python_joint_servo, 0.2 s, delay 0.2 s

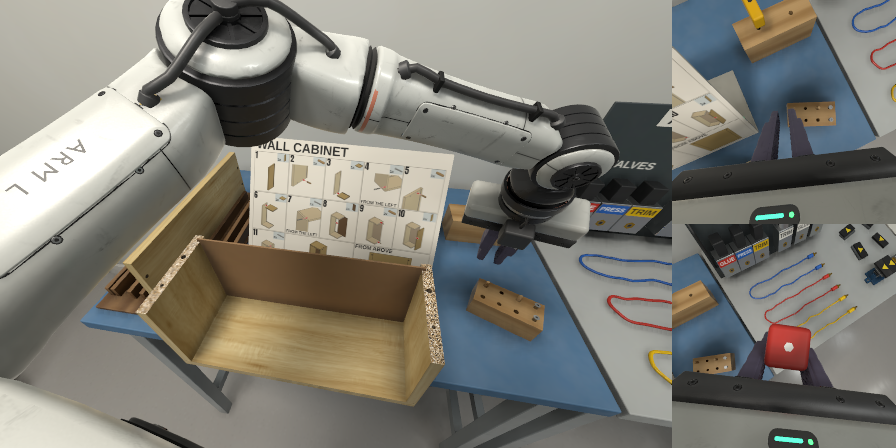R joints 108 73 -82 113 -104 100 -115, 480 -423 276, 43 -26 -86, -50 -86 0, 42. L joints 111 -9 -111 70 98 -64 72, 533 -132 145, 36 -12 -93, -14 -99 7, 16. Torso joints 395. Base. Camera 149 27 502, 70 24 -68, 33 -94 0
right.servo_j([1.888, 1.281, -1.434, 1.976, -1.812, 1.749, -2.002])
right.gripper.move(0.042)
left.servo_j([1.930, -0.165, -1.936, 1.230, 1.714, -1.112, 1.256])
left.gripper.move(0.016)
torso.move(0.395)
base.move(0.000, 0.000, 0.000)

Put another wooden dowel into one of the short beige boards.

right.servo_j([1.891, 1.281, -1.431, 1.978, -1.810, 1.751, -2.002])
right.gripper.move(0.032)
left.servo_j([1.818, -0.267, -2.001, 1.109, 1.627, -1.016, 1.093])
